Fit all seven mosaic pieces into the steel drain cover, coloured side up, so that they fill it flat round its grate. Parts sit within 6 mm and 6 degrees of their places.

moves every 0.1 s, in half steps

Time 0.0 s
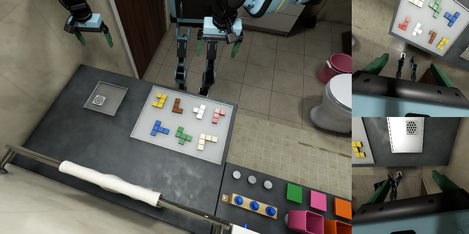C564 R415637408500600500400500510110e395561479 L534620373500600500401500511110e605578402

hold
B502502499
B507506498
B513512496
B519518494
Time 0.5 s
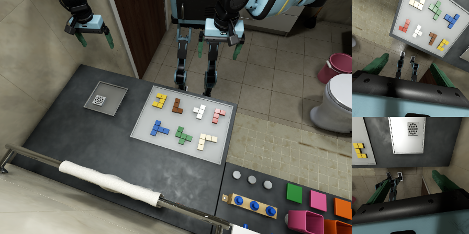C564 R417637405500600500401500511110e397561477 L536619370500600500401500512110e607578398

B525523492
B531527490
B534530489
B537532488
B539534487
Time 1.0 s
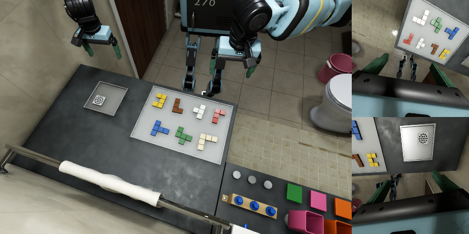C564 R428637390500600500401500515110e409561464 L545619349500600500401500516110e616578377

B539535487
B537533488
B536532489
B533529489
B529526490
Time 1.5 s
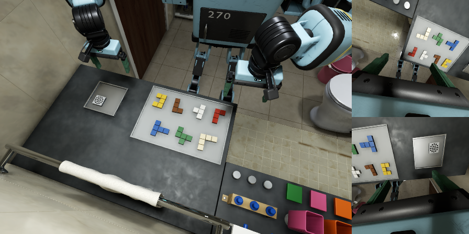C564 R437637374500600500402500519110e423561447 L553620329500600500402500520110e626578351

B524522492
B519517494
B513511496
B506505498
hold
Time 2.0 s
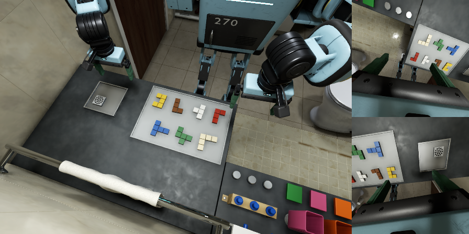C564 R442637365500600500402500521110e430561439 L556620318500600500402500522110e630578339

hold
hold
hold
hold
hold
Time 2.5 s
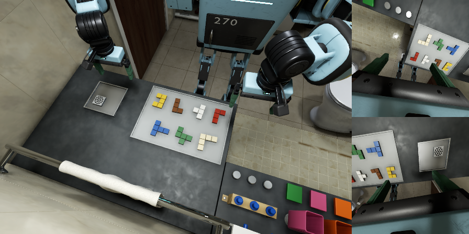C564 R442637366500600500402500521110e429561440 L556620318500600500402500522110e629578339

hold
hold
hold
R497502503500502500500
R492502508500504500500
R486502511500506500500
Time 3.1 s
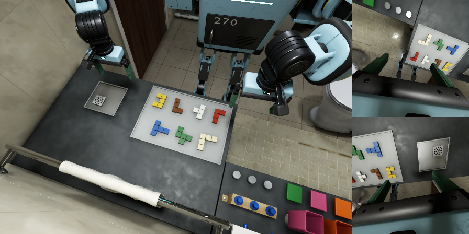C564 R441637367500600500403500523110e429562440 L556620318500600500402500522110e629578339

R483504514498510499500
R481508518499512497500e493512525
R479512523501514498500e492514527
R478512525499516497500e491520531
R479516528500516496500e490524533
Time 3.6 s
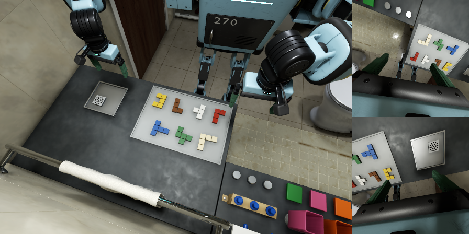C564 R435639372502600498406503534110e427566448 L556619318500600500402500522110e629578339

R480524531501516494500e490530533
R485528529501518494500e489536535
R491532526499518493500
R498536525500518491500
R506540522502518490500e491554526
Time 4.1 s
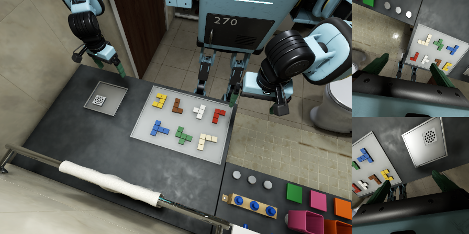C564 R432646379508600497413509548110e424577457 L556620318500600500402500522110e629578339

R512544516502514490500e491560520
R524548510501512487500e493566512
R533548504501510487500e497566503
R544548495501508487500
R553548488504506486500
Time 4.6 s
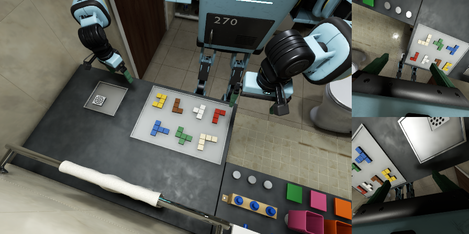C564 R440660382520598497421518559110e422594459 L556620318500600500402500522110e629578339

R558542482503502488500e500570476
R566538474502498490500e501558468
R575532468501496492500e503556458
R578528467503492493500e505550448
R578522467502490495500e508542442
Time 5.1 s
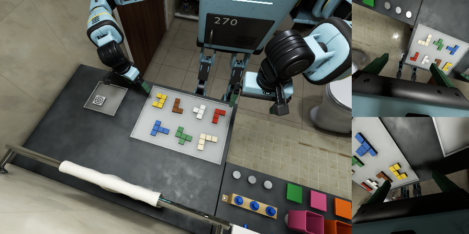C564 R458670375529596500422524558110e423611449 L556619318500600500402500522110e629578339

R577514464501488498500e509536439
R576510466499488502500e514528434
R575504468498486504500e514518432
R572500470499484506500e515510430
R567500472499484508500e518506429
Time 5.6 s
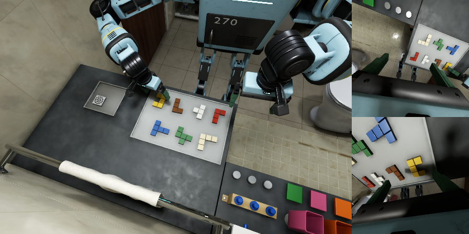C564 R479672365527596504415522547110e426618430 L556620318500600500402500522110e629578339

R558494473498486510500e518496434
R552492477497486512500e519490436
R546492479497486512500e519486441
R538492482496488514500e519482447
R533490484494488513500e519480452
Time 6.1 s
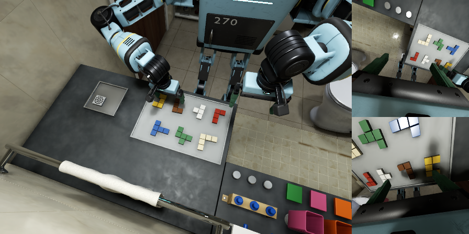C564 R493671359515599505407513535110e432615413 L556620318500600500402500522110e629578339

R527490488494490513500e517480457
R522492490497492512500e517480462
R518492488497492512500e514480467
R513492490496494509500e514480473
R510496493497496507500e511484481
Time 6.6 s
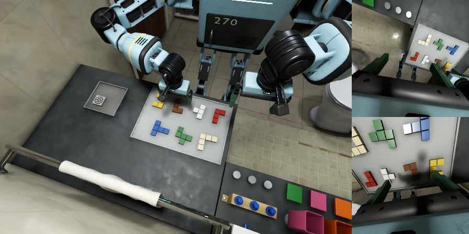C564 R499668356504600502404503527110e436610403 L556620318500600500402500522110e629578339

R507496494497496507500e509488484
R503496497e505492489
hold
hold
hold
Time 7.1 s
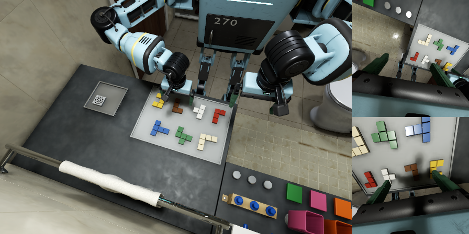C564 R500668355500600500403500525110e437608400 L556620318500600500402500522110e629578339

hold
R500506500500500500489 L517506496
R500514500499500502478 L536512492
R500522500 L563518486
R500528500500498500488 L584524482
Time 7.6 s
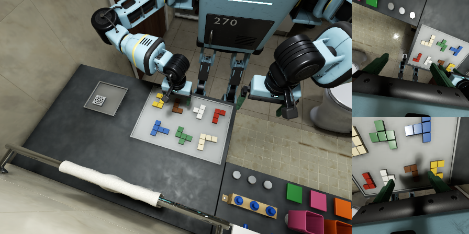C564 R500670355500600500403500525088e438609400 L561621317500600500403500522110e637580339

R500532500 L597528479
R499534502500500500489 L601530479
R499534502 L599528478
R499534502498500499500 L598530480e578514527
R499532502 L596528481
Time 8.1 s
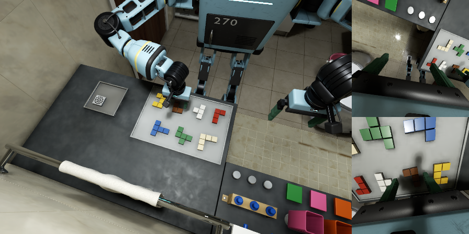C564 R499680355500600499403500525066e438614401 L591630311500600500402500522110e660586344

R497530501 L591526481
R497526501 L570522485
R500516500 L543512491
R500508500 L519506495
L505502498
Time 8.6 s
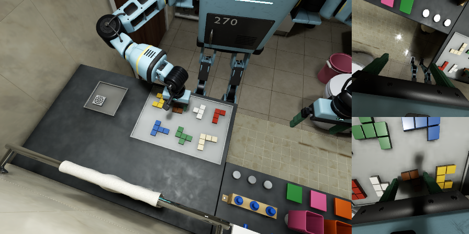C564 R499685356500600499403500525066e439616402 L607635307500600500402500522110e671589350

hold
hold
R500508500
R500516500
R499522502500498500500
R499522502
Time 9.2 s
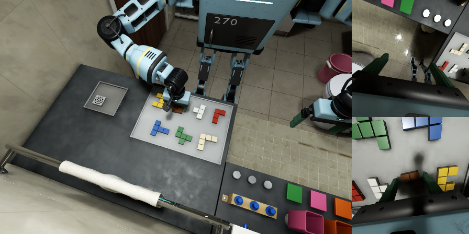C564 R499688356500600499403500524066e439618402 L607635307500600500402500522110e671589350

R500518500
R500512500
hold
hold
hold
R500500500500500500472
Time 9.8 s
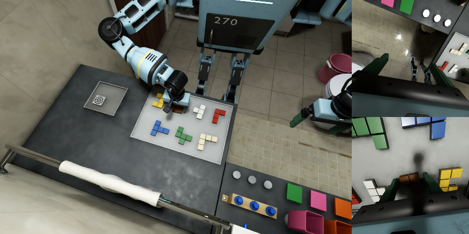C564 R499691356500600499403500524066e439619402 L607635307500600500402500522110e671589350

hold
hold
hold
hold
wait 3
R500480500
